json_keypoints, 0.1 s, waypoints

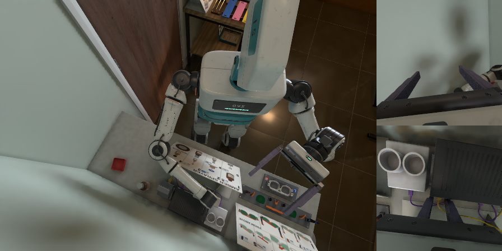R 519 -83 39, -1 0 -100, -30 -95 0, 34. L 466 78 555, 69 -72 -7, -73 -68 -12, 128. Base. Camera 478 -151 1151, -32 -6 -95, -10 99 -3
{"right": {"points": [519.4, -83.5, 159.1, 526.9, -57.6, 39.2, 510.5, -108.9, 39.1]}, "left": {"points": [383.4, 164.7, 562.9, 412.1, 27.7, 545.9, 519.5, 128.1, 563.1]}, "base": [0.0, 0.0, 0.000]}

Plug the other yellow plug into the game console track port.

{"right": {"points": [518.8, -83.4, 179.1, 526.9, -57.6, 59.2, 510.5, -108.9, 59.1]}, "left": {"points": [382.9, 164.9, 563.0, 411.7, 27.9, 546.0, 519.1, 128.3, 563.1]}}
